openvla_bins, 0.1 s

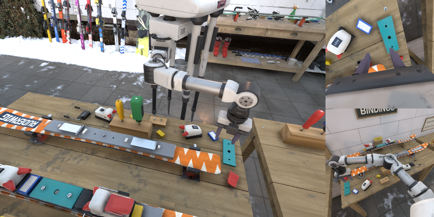R 258 123 618, -2 74 68, 91 30 -29, 54. Base. Camera 604, 3 -74 -67

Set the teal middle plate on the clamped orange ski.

137 135 133 128 123 123 158 128 128 128
